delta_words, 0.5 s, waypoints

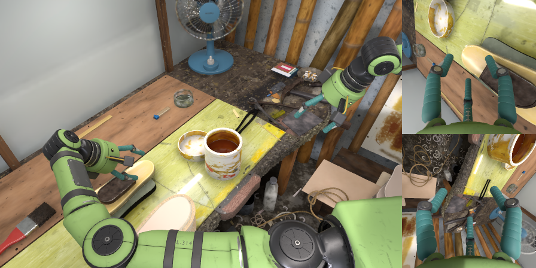R 274 556 627, -37 90 23, -91 -31 -27, 88. L -225 664 571, 47 77 42, 20 37 -91, 68. Camera 754, -3 70 72, 100 5 0

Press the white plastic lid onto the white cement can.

R left 10 up 2 near 23 tipaway 16 ccw 10 tipleft 23 close 9 L right 67 down 8 away 76 tipnear 10 cw 18 tipleft 21 close 21
